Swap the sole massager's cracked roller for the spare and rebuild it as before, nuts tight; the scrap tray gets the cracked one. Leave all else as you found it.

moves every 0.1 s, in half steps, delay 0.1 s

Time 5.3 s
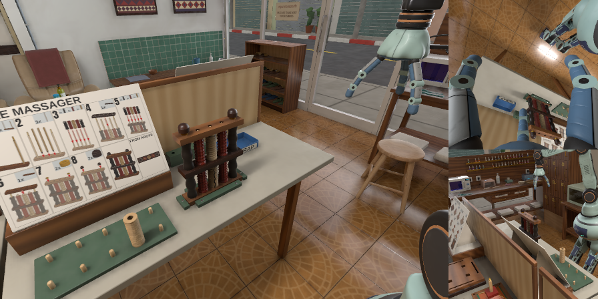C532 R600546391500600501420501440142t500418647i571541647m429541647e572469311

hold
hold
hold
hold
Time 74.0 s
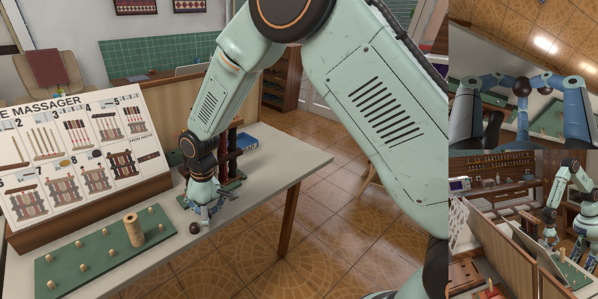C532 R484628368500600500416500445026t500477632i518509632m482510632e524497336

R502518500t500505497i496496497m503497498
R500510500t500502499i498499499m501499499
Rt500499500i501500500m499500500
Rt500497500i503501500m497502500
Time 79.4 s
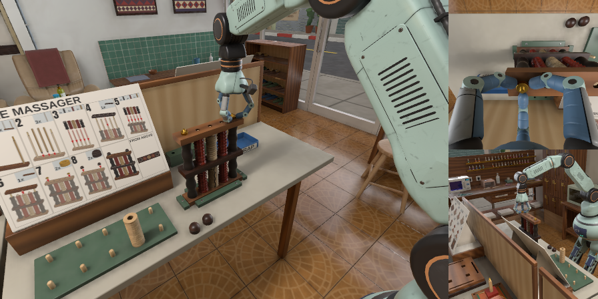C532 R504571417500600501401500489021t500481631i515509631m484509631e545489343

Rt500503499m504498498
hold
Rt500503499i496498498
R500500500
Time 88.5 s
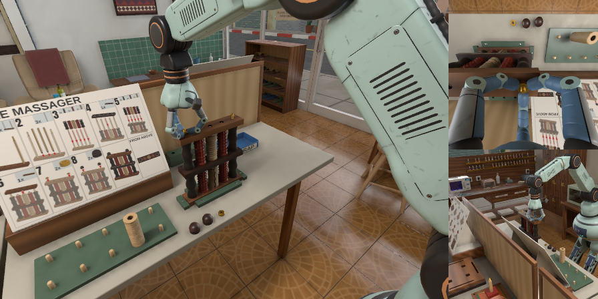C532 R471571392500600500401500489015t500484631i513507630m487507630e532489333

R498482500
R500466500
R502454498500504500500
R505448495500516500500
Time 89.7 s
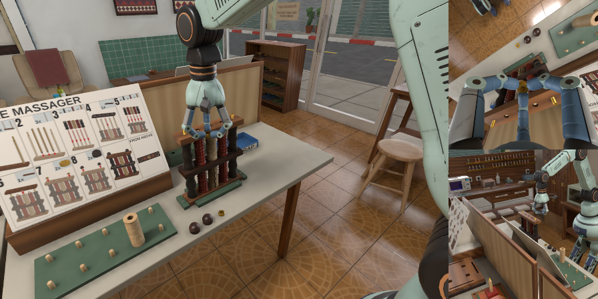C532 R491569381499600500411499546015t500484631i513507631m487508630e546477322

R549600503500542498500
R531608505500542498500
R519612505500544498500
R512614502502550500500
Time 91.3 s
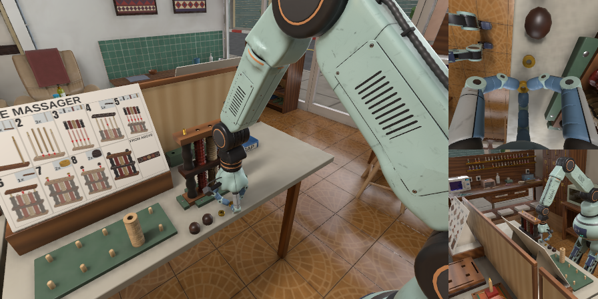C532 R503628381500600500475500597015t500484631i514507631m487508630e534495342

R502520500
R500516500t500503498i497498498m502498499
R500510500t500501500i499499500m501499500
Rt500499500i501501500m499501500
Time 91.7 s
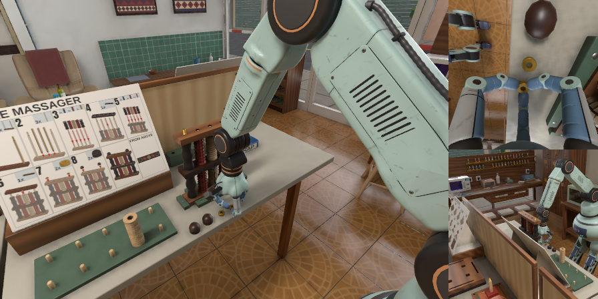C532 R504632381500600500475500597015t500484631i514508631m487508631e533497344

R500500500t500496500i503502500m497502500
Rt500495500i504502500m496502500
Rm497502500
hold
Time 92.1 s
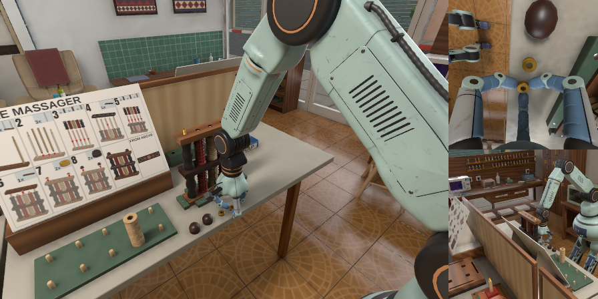C532 R504633381500600500475500597023t500480631i517509631m484510631e533497344

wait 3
R500498500
R500482500
R500464500t500499500m499500500
R500450500t500499501i501501501m498501501
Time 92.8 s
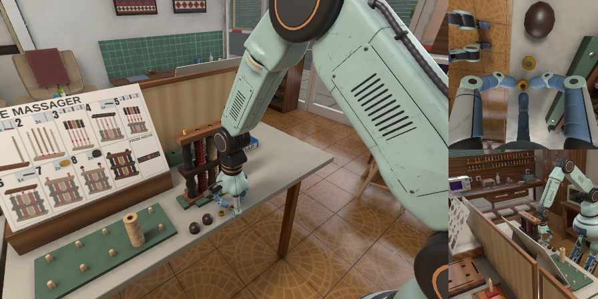C532 R504630381500600500475499597025t500479631i518510631m483511631e533496344

R500446500
R500452500t500499501i502501501
R500464500
R500480500m499500501
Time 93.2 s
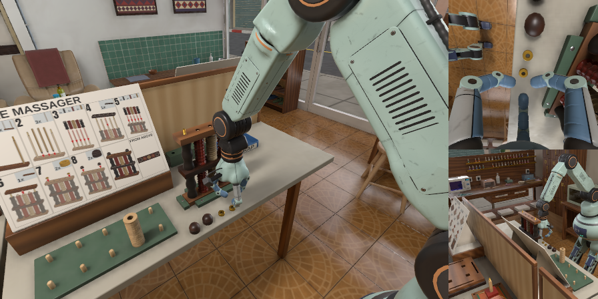C532 R504619381500600501475499597028t500478632i519511632m481511632e537490339

R500494500
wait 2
Ri500501501
Rt500493506i506504506m494504506
Rt500476514i522513515m478513515
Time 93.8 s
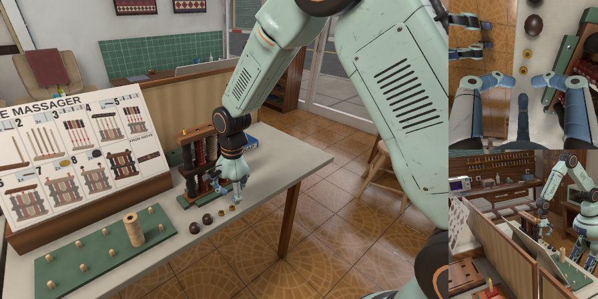C532 R504618381500600500475500597030t500477633i520512633m480511633e538488337

Rt500458515i536521515m464521515
Rt500452507i542524507m458524507
Rt500464500i531518500m469518500
Rm483510497
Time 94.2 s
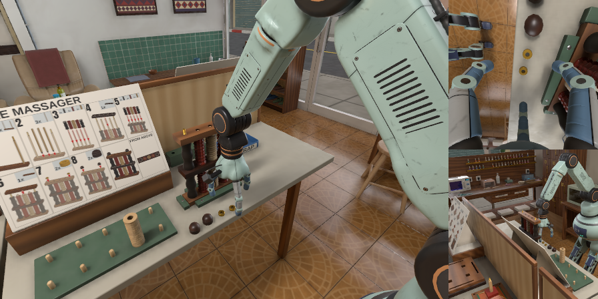C532 R504618381500600500475500597123t500429649i560535649m440535649e538488337

hold
hold
R500472500500496500500t500506500i495497499m504497499
R500442500500492500500t500515500i490494500m510494500
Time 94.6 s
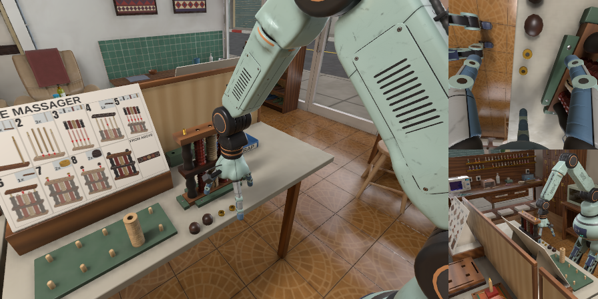C532 R504617381500600500475500597142t500418647i570541647m430541647e538488337

R500414500500490500500t500512500i490494500m510494500
R498394502500486500500t500509500i490494500m510494500
R497384505498486500500t500505500i491495500m510495500
R497384507498486498500t500504500i491495500m510494500
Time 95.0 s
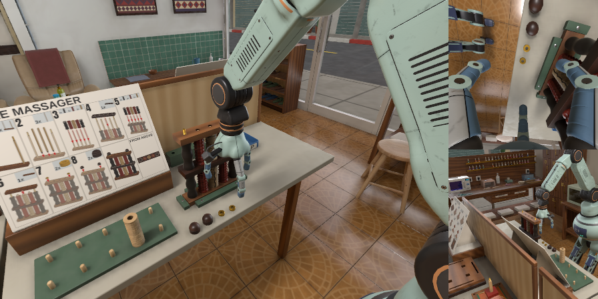C532 R504594381499600501465499594114t500434647i556532647m444532647e546479327

R494384511500488498500t500505500i491495500m510494500
R489386518500490500500t500507500i491494500m510494500
R480392531498488500500t500508500i492495500m504498500
R471398547498488498500t500508500i496498500m504498500
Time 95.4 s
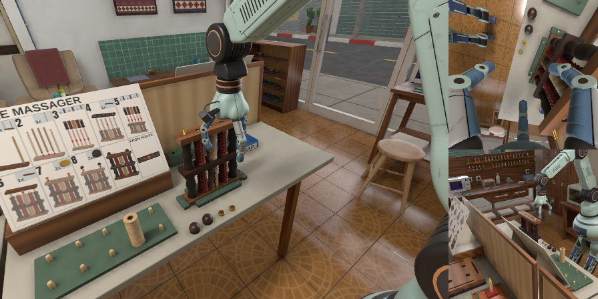C532 R502572384499600501458499591095t500440647i546527647m454526647e551475321

R459410561500486498500t500508500i497499500
R450424570500486500500t500498500i497499500m503498500
R450442570500486500500t500501500i492495499m508496499
R455464563500486500500t500503500i500499500m501500500
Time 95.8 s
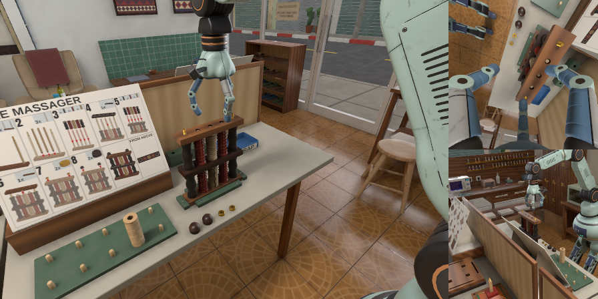C532 R493553397500600500449500586086t500445647i542525647m457525647e547479327

R465496550500486500500t500504499i502501500
R475524534500488500500t500504499
R487542518
R495544507500496500500m499500500
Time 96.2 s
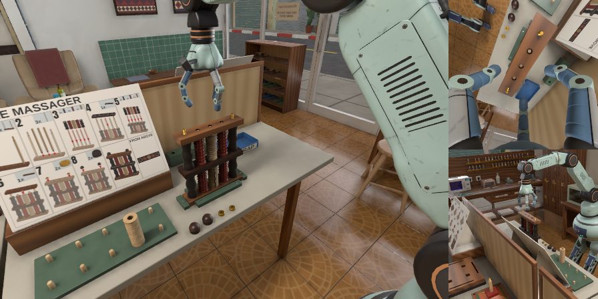C532 R487553406500600500441500581082t500450646i542524647m458525647e539487337

R498530500
hold
hold
hold
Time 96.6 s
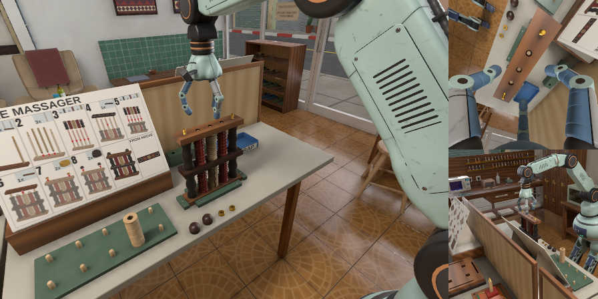C532 R486558406500600500440501580082t500451646i543524647m458524647e538489338

hold
R500522500
R498544502502500500500
R498548502
R498540500
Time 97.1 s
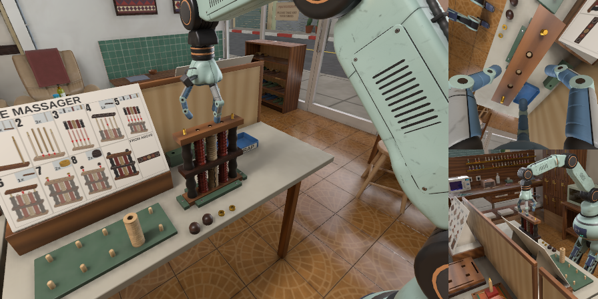C532 R486563407500600500441500580082t500451646i543525647m458524647e538489338

R500532500500500502500
R502526500
R500514500
hold
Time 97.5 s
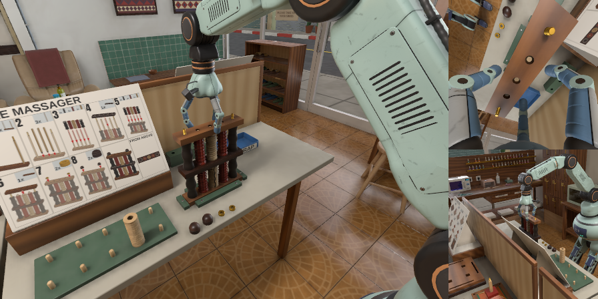C532 R486571407500600500441499580082t500451646i543525647m458524647e537490339

hold
Rt500506501i495497500m505497500
Rt500512501i490494500m510494500
R500502500t500511500i490494500m510494500
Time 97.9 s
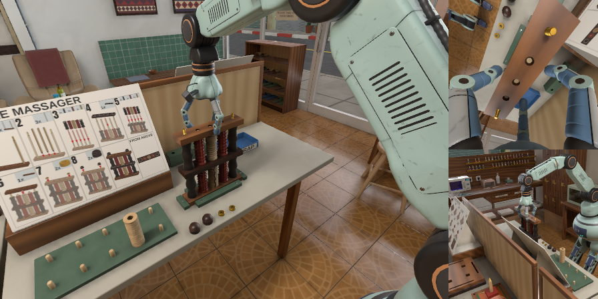C532 R486571407499600500440499580077t500454647i540523647m460523647e537490339

Rt500502499i497498499m503498499
Rt500506498i494496498m506495498
Rt500512497i489492496m512492496
Ri488492496m512492496
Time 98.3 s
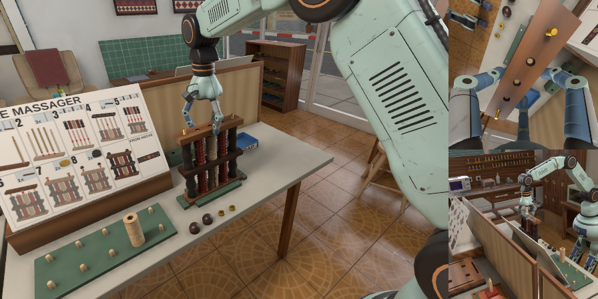C532 R486571407500600500440499580064t500458646i533520646m467520646e537490339

Rt500517496i487491496m513490496
Rt500519496i491491498m508490498
Ri494491498m506490498
Rt500517497i498490499m503490499
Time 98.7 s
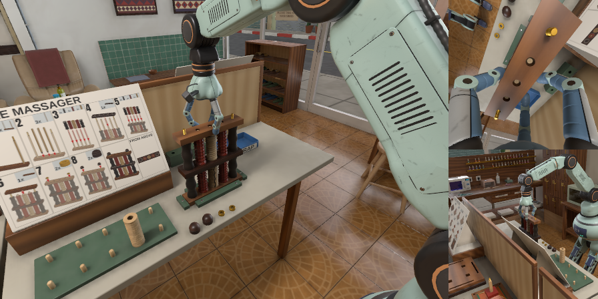C532 R486571407500600500440499580053t500458646i524519644m475519645e537490339

R500498500t500517496i498489498m503489498
R500488500i498488498m502488498
R500476500
R500466500i499488498m502488498
R500462500
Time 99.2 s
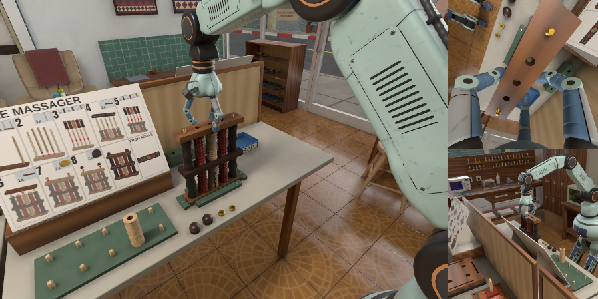C532 R486568407499600500441499580053t500458647i525518645m475518645e538490339

R500458500i500488498m501487498
R502458500
R512464496i501488499m500487498
R527480490
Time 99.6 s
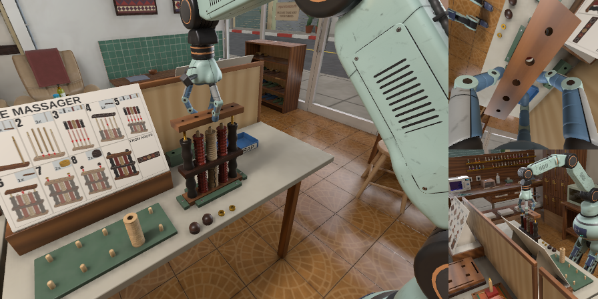C532 R486560407499600501440499580053t500457647i525517645m475518645e539488338

R554510482m499487498
R579536474
R593558472
R595570476500500498500
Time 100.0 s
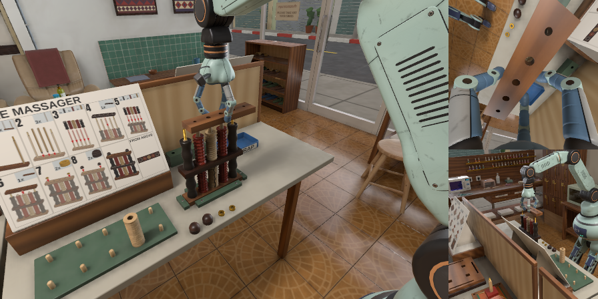C532 R500563402499600501440499580053t500457647i525517645m475517645e548480331

R591580486
R585586497
R572594511
R562604519
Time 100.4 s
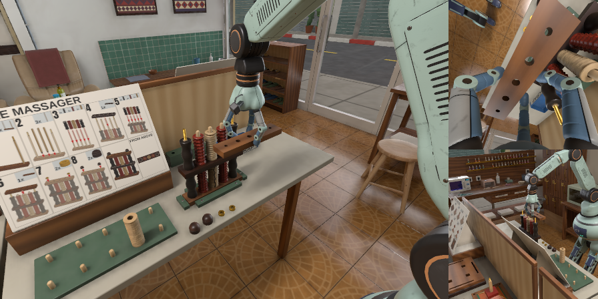C532 R517579400500600501440499580053t500457647i525517645m475517645e552479330

R545612517
R530618512
R517618506
R506606501
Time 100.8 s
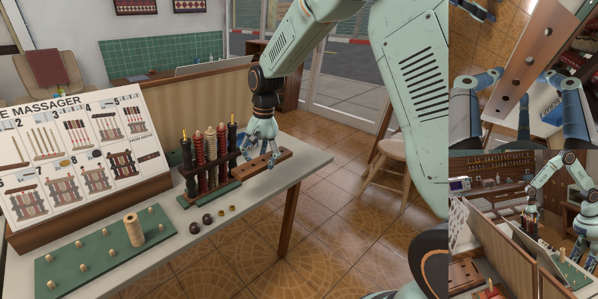C532 R528606404500600500440500580053t500457647i525517645m475517645e550488344

R502584500i492493496m508493496
R500556500
R500530500
Ri495490497m506491497
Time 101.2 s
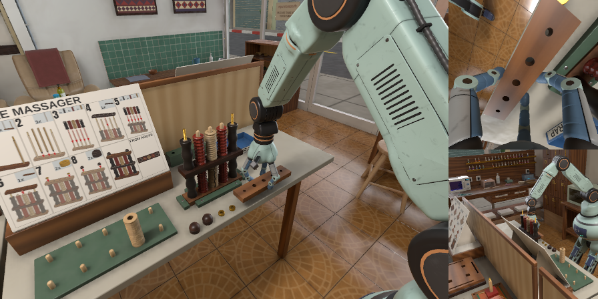C532 R528622404500600500440500580052t500458647i523518644m477518644e548494350

hold
hold
Rm504490498
hold
hold
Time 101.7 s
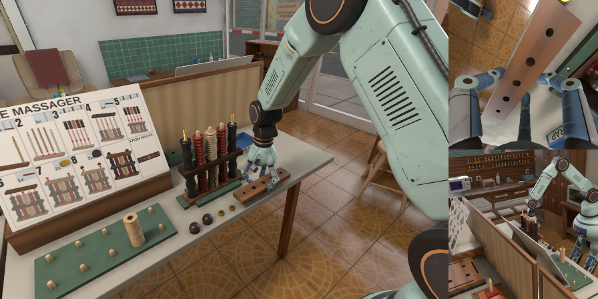C532 R528623404500600501440500580051t500458647i522519644m477518644e547495351

R498512498496498501500i497489497m504489497
R497524496496498499500
R498524498
R500518500t500513497i497492498m503492498
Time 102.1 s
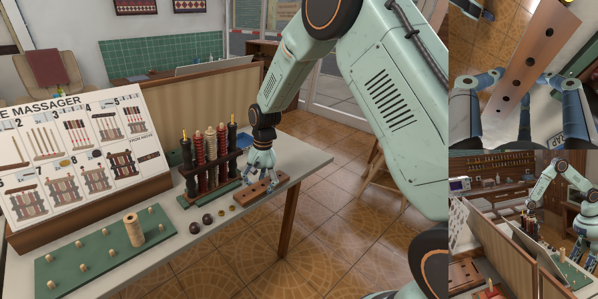C532 R528626403501600499440502580051t500458647i523518644m477518644e547496352

R500510500498500500500t500504500i499497500m501497500
Rt500499500i501501500m499501500
Rt500497500i503502500m497502500
Rt500496499i505502500m495502500
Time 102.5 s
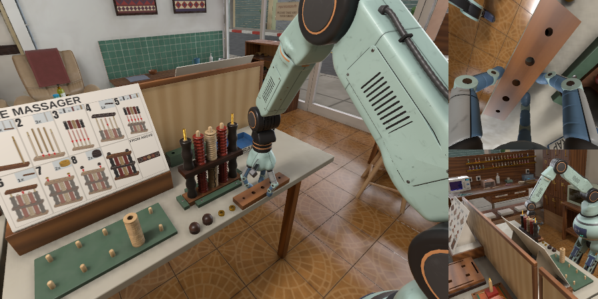C532 R528628403501600498440502580054t500456647i523519644m477519644e546498354

Rt500490500i518507502m482507502
Rt500493500i516505502m484505502
Rt500499500
Rt500503500i505501501m495501501
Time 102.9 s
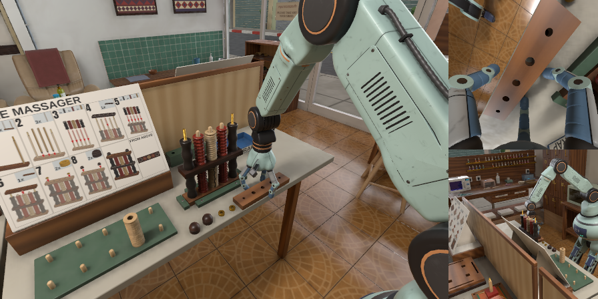C532 R528628403501600498440502580081t500448647i539525646m460525646e546498354

Rt500503500i503500500m497500500
hold
hold
R500482500
R500458500500498500500t500506500i495497500m505497500
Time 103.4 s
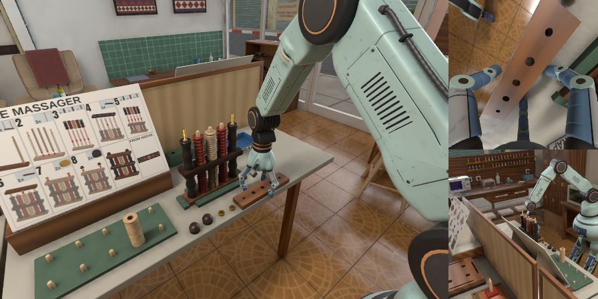C532 R528628403501600498440502580082t500450647i542525646m458525646e546498354

R498428498502492500500t500512500i490494500m510494500
R493402495500484500500t500512500i490494500m510494500
R484386490500478500500t500512500i490494500m510494500
R473382484500478500500t500511500i490494500m510494500
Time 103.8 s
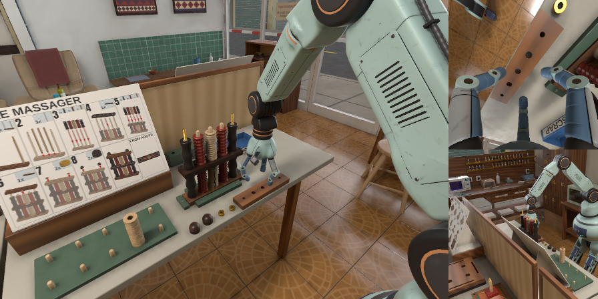C532 R527613403501600499435502576064t500461647i535520646m465520646e549490346

R458388474500478500500t500504499i496497499m504497499
R442396466500478500500t500504500i497498500m503498500
R428406462498480500500t500504499i496498499m504498499
R418416464498480500500t500509497i490495497m510494497
